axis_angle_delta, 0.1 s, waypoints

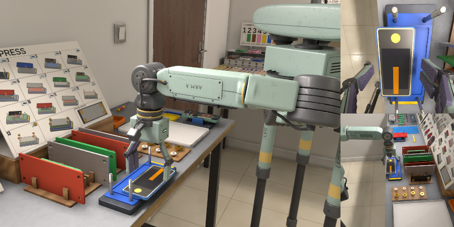R 650 -75 905, 0 0 -100, 48 -88 0, 90. Base. Camera 1034 572 1306, -54 -78 -31, -83 56 3

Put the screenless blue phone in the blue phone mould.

position: -0.2 0.1 -1.3; rotation: -0.92 -0.40 0.04 0.4
base: 0.0 0.0 0.0
